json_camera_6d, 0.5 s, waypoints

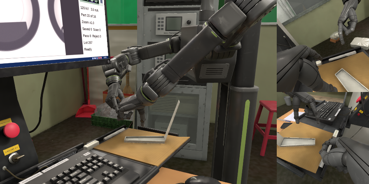R -54 70 972, 55 83 4, -48 36 -80, 0, tips 28 66 79, 24 92 102, 5 34 54, -8 32 49, -19 32 46. L -26 95 812, -3 85 52, 95 19 -26, 49, tips 13 3 104, 13 -81 106, 5 -36 62, -8 -34 55, -18 -33 50. Camera 468, 0 -97 -23
{"right": {"position": [-0.054, 0.070, 0.972], "rotation": [0.680, -0.417, -0.603, -0.484, 0.362, -0.797], "gripper": 0.000, "thumb": [0.028, 0.066, 0.079], "index": [0.024, 0.092, 0.102], "middle": [0.005, 0.034, 0.054], "ring": [-0.008, 0.032, 0.049], "little": [-0.019, 0.032, 0.046]}, "left": {"position": [-0.026, 0.095, 0.812], "rotation": [0.315, -0.484, 0.816, 0.949, 0.188, -0.255], "gripper": 0.049, "thumb": [0.013, 0.003, 0.104], "index": [0.013, -0.081, 0.106], "middle": [0.005, -0.036, 0.062], "ring": [-0.008, -0.034, 0.055], "little": [-0.018, -0.033, 0.050]}}

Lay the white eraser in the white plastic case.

{"right": {"position": [-0.054, 0.070, 0.972], "rotation": [0.680, -0.418, -0.603, -0.484, 0.362, -0.797], "gripper": 0.000, "thumb": [0.028, 0.066, 0.079], "index": [0.025, 0.092, 0.102], "middle": [0.005, 0.034, 0.054], "ring": [-0.008, 0.032, 0.049], "little": [-0.019, 0.032, 0.046]}, "left": {"position": [-0.092, 0.119, 0.815], "rotation": [-0.271, -0.567, 0.778, 0.941, 0.013, 0.338], "gripper": 0.049, "thumb": [0.013, 0.002, 0.104], "index": [0.013, -0.081, 0.106], "middle": [0.005, -0.036, 0.062], "ring": [-0.008, -0.034, 0.055], "little": [-0.018, -0.033, 0.050]}}
